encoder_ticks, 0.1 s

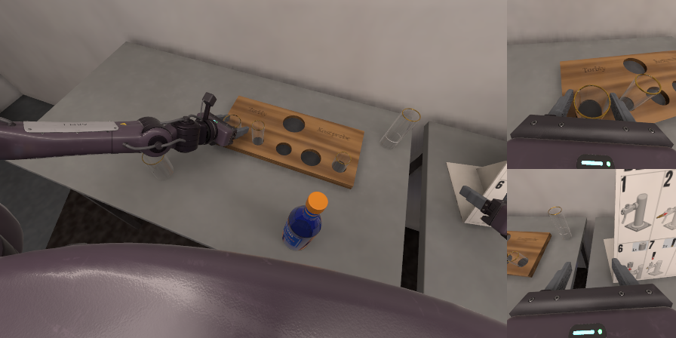R joints 83 126 -109 134 -15 -13 -97, 399 -443 157, 79 -2 -62, -3 -100 0, 76. L joints 69 58 -107 104 2 -21 -99, 586 151 51, 73 -40 -55, -48 -88 1, 68. Torso joints 781. Base. Head 10 60. Camera 119 11 615, 49 9 -87, 17 -98 0
2995,3486,805,3572,1874,1897,939,76,2830,2710,834,3227,2072,1814,924,68,781,0,0,2048,2162,2731

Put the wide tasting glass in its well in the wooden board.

2995,3487,805,3573,1875,1898,939,76,2840,2731,839,3253,2060,1809,926,68,781,0,0,2048,2162,2731
